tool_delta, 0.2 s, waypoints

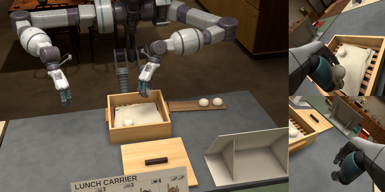R -452 921 1342, 0 100 0, 39 0 -92, 24, tips 21 35 153, 30 80 155, 6 80 154. L -30 959 1457, 0 100 1, 48 -1 88, 45, tips 22 -23 153, 30 -90 154, 6 -88 154. Base. Camera 1125, -2 56 83, 100 4 0

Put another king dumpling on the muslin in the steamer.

R500500500500500500500t500501500i500500500m500501500 L539465500501500507485t500496500i500503500m500501500
